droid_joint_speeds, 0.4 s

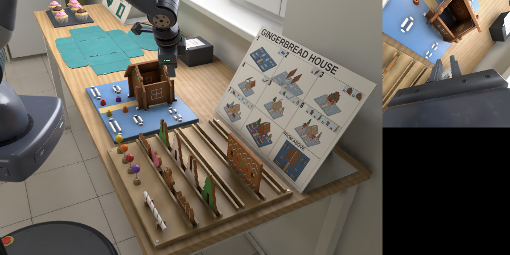R joints -23 35 95 35 44 -3, 454 266 162, 2 44 -90, -4 90 44, 22. Torso joints 521. Base. Camera 578 -691 620, -6 82 -57, 100 8 1

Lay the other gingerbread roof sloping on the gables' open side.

[0.04, 0.02, 0.01, -0.68, -0.34, 0.94, 0.80, 0.000, 0.000, 0.000, 0.000]
